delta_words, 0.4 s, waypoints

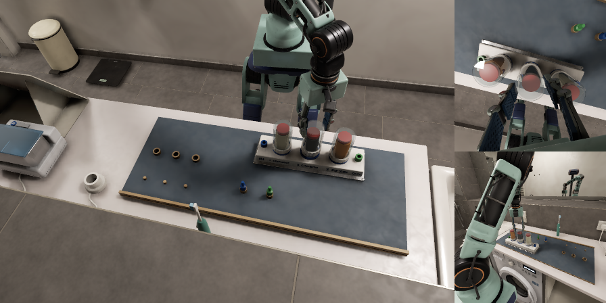R 176 737 596, 0 100 -1, -96 0 -27, 55. Base. Camera 914, -8 81 58, 100 9 0

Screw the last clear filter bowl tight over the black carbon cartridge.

R left 2 down 9 away 1 close 6 B500500500
